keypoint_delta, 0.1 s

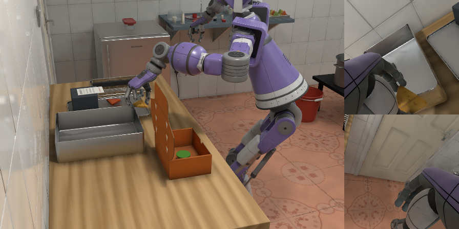R 138 600 2285, 0 100 0, -96 0 28, 22, tips 15 28 124, 24 65 125, 6 65 125, -10 40 66. L -134 632 1449, 0 100 0, 92 0 39, 48, tips 15 -15 125, 24 -78 125, 6 -77 125, -10 -42 59. Base. Camera 752, 0 43 90, 100 0 0

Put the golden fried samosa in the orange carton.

R500500500504500499496500501t500500500i500501500m500500500r500500500 L547501477489500493515501510t500494499i500505500m501503499r500499499 B500500500
